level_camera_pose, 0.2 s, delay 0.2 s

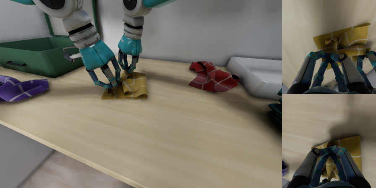R -57 160 403, -23 95 21, 50 30 -81, 7, tips 0 -5 122, 8 0 123, 0 16 123, -5 0 120. L -89 163 284, 27 95 15, -54 2 84, 0, tips 0 9 124, 11 0 121, 0 -4 124, -6 0 124. Base. Head 2 36. Camera 1011, 0 59 81, 100 0 0
R486540351477595521550530419007t500500500i500500500m500500500r500500500 L478541321527595515446502584000t500500500i500500500m500500500r500500500 B500500500 E500500

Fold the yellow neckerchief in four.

R483541351476595522550531419000t500525479i464500466m500461468r532500471 L475542320t500470476i467500473m500536462r539500463
